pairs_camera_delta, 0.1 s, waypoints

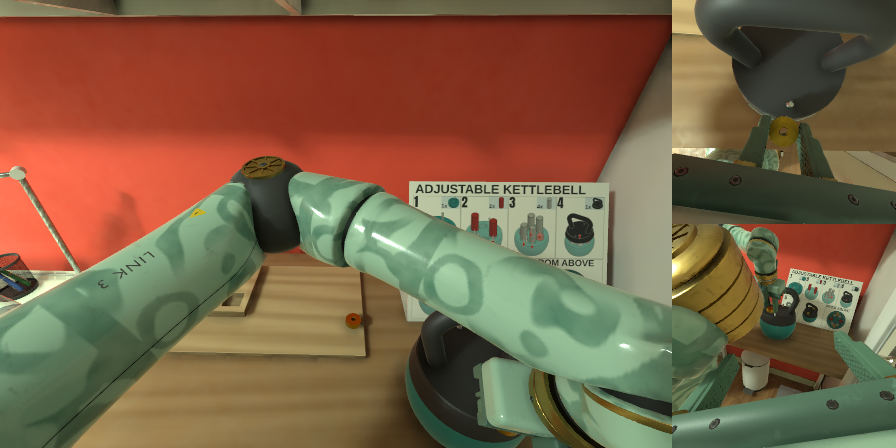R 322 301 -72, -23 -33 92, 89 -45 6, 110. L 185 206 308, 6 60 80, 98 11 -16, 31. Base. Head 22 31. Camera 502, 0 -86 -52

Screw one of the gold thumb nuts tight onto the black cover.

R: position x=-1 y=-1 z=+0 | L: position x=+6 y=+2 z=+1 rotation rx=+0.0 ry=+0.3 rz=-0.2 grip=-16 | base forward=+0 left=+0 turn_left=+0.0 | head pan=-0.6 tilt=+0.2
